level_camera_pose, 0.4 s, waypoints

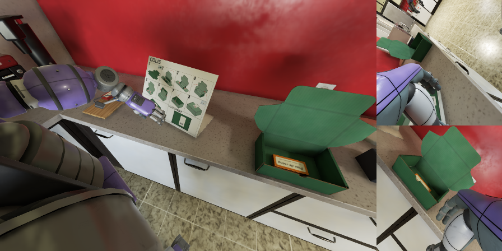R 468 343 -32, 18 98 7, 10 -9 99, 50, tips 15 14 125, 21 79 126, 4 79 125, -13 80 121. L -161 386 409, 14 94 31, -91 0 41, 73, tips 15 -3 125, 21 -91 125, 5 -91 126, -12 -92 121. Base. Head 42 46. Camera 1386, 0 72 69, 100 0 0
R617586242518598507510491599050t500500500i500500500m500500500r500500500 L460596352514594531409500541073t500500500i500500500m500500500r500500500 B500500500 E500500

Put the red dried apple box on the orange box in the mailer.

B477556499
